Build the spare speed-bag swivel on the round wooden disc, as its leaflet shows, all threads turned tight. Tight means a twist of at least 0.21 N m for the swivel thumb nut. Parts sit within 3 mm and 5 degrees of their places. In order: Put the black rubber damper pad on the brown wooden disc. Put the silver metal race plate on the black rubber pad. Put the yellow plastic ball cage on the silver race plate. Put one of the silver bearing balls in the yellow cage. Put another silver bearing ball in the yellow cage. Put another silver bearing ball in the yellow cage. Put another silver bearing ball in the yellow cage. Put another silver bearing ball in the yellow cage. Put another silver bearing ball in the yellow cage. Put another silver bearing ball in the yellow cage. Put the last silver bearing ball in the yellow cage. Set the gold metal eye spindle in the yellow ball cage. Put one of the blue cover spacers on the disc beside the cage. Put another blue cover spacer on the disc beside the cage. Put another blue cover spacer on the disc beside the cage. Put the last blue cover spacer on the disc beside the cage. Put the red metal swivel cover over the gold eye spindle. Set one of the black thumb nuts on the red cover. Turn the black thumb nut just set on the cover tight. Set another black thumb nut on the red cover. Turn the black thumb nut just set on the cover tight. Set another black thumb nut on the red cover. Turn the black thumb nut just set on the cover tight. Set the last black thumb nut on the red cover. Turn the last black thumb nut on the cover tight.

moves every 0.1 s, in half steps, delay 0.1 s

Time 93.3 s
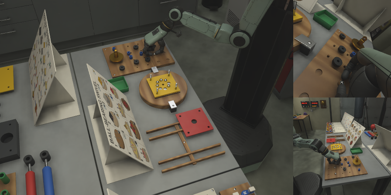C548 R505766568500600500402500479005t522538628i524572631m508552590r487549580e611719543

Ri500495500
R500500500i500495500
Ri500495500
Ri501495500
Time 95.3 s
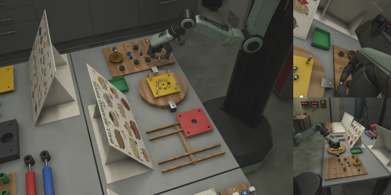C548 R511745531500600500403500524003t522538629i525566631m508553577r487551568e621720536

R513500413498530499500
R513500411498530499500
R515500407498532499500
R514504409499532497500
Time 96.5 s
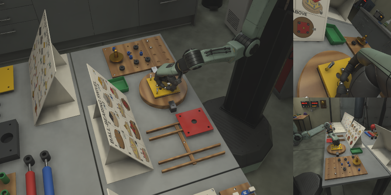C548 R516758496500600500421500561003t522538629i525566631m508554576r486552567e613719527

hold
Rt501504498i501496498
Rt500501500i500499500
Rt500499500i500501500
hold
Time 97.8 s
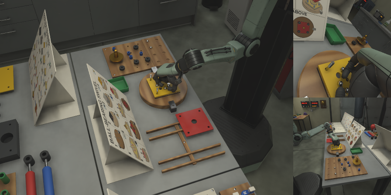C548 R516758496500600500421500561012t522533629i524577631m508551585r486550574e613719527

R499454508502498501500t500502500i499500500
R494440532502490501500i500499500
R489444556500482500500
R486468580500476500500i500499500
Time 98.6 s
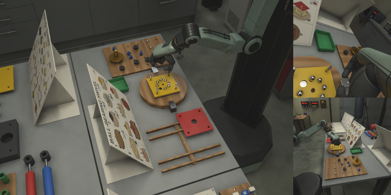C548 R511745521501600500407501538010t522535629i523577631m508553589r487549579e618720535

R484500590501472503500
R484502590501472503500
R484502590502472501500
R483500592500472500500
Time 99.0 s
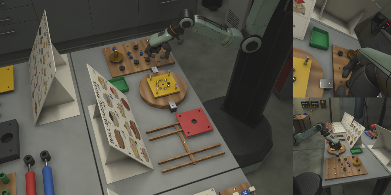C548 R508745542500600500401500515010t522535629i523577631m508553589r487549579e617720537

R482498596500470500500
R481502598502470501500
R482506600502468501500
R482516600502468501500
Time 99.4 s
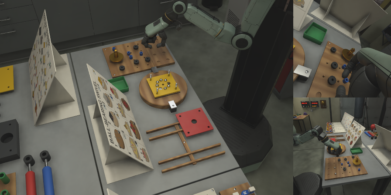C548 R504746563500600499400500491010t522535629i523577631m508553589r487549579e607718544

R484538590502472501500
R487556572500478500500
R492558542500488500500
R499548514502496501500
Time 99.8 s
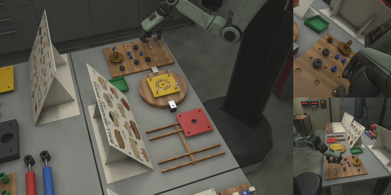C548 R501755582500600499404500472011t522535629i523577631m508553589r487549579e600716552

R502526501
hold
hold
hold
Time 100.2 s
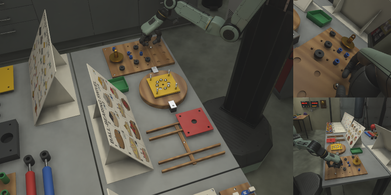C548 R501760582500600500404500471011t522535629i523577631m508553589r487549579e601716552

R498512499
R498524499
R498528499
R500524500
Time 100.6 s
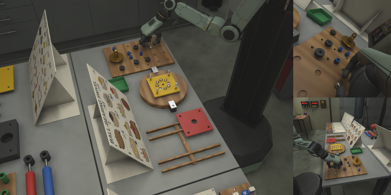C548 R500763582500600500404500471011t522535629i523577631m508553589r487549579e601716552

R500514500
hold
R500500500
hold
Rt500501500i500498500
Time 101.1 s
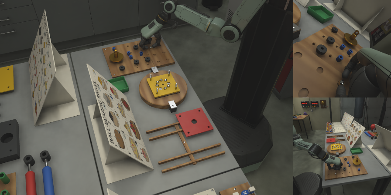C548 R500766582500600500404500471011t522535629i523577631m508553589r487549579e601716552

Rt500504500i500495500
hold
Rt500504500i501495500
Ri501495500
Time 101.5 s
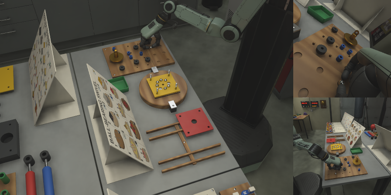C548 R500766582500600500404500471005t522539629i524572631m508553589r487549579e601716552

Rt500497500i501495500
Ri500495500
Rt500500499i500499499
Rt500504498i500498498m500500499r500500499
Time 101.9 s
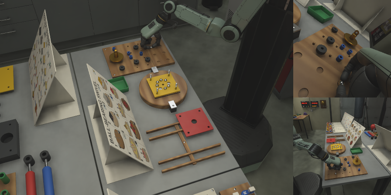C548 R500766582500600500404500471004t522536629i525567631m508553589r487549579e601716552

Rt501507498i501497498m500500496r500500496
R500496500t501506498i501496498
R500482500t501506498i501495498m500500496r500500496
R501462498i501494497m500500496r500500497
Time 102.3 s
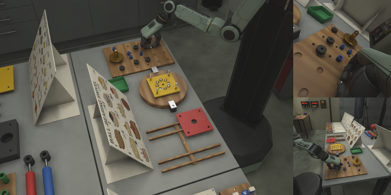C548 R500764582500600500404500471002t522539628i525568630m508553585r487549575e601716552

R501436486501498498500m500500496r500500497
R503420469501496498500m500500496r500500497
R505428442501494498500m500500496r500501497
R508448415499492497500
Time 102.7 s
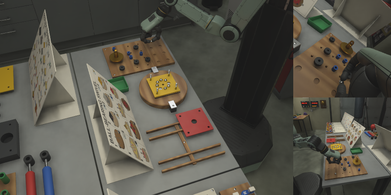C548 R501749576500600501405500469002t522539629i525568630m508553580r487549571e601716550

R510470399500492496500m500500497r499501497
R513488391500490496500
R513498391499490497500m500501498r499501498
R513500391499490497500
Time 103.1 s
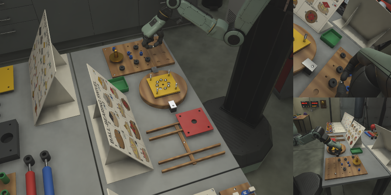C548 R503745552502600502407503462002t522539629i525568630m508553577r486550568e605718543

R510500392499490497500
R510500392499490497500
R510500392501490498500
R513500391501490498500
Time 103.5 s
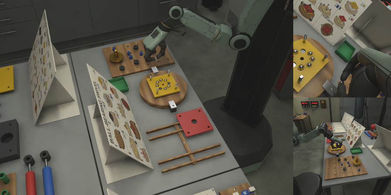C548 R505745528504600503411505456002t522539629i525568630m508554576r486551568e607719538

R513500391499490497500
R511500395499492497500
R511506401498492499500
R509514411498492499500
